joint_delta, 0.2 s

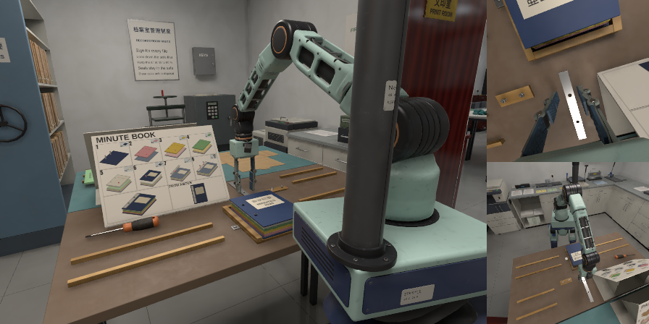R joints -15 54 1 76 -1 50 3, 608 159 36, 0 0 -100, -23 97 0, 45. Torso joints 404. Base. Camera -381 355 411, 95 -18 -27, -20 -98 -3

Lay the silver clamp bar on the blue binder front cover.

R500562500359500579498500
